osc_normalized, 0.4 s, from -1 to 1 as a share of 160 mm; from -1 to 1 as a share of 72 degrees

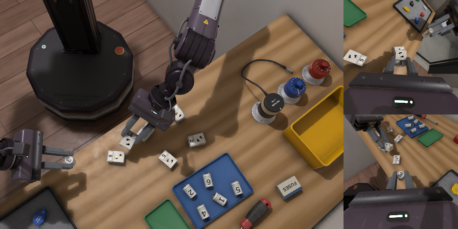R 610 154 99, -7 74 -67, 100 9 0, 20. L 536 305 73, 51 -54 -67, -38 -84 38, 30. Camera 763 349 883, -34 7 -94, -1 100 8

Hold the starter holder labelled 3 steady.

[0.003, -0.008, -0.001, 0.000, 0.000, 0.000, 1.00, 0.289, -0.482, -0.082, 0.064, -0.166, -0.424, 1.00]
